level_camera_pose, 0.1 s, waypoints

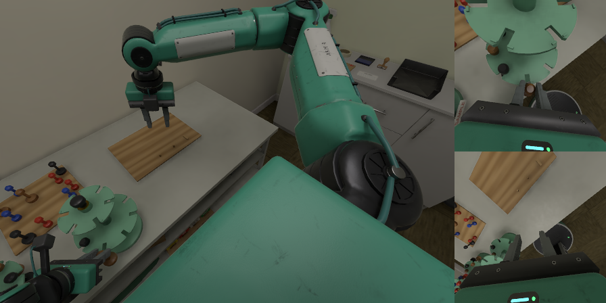R -205 375 415, -11 99 -1, 97 11 20, 39. L -338 555 98, -1 82 57, 100 0 2, 22. Base. Camera 681, 0 78 63, 100 0 0
R449594354489599499597511520039 L416639275499582557600500502022 B500500500

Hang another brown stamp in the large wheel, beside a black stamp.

L415639277499582557600500502018
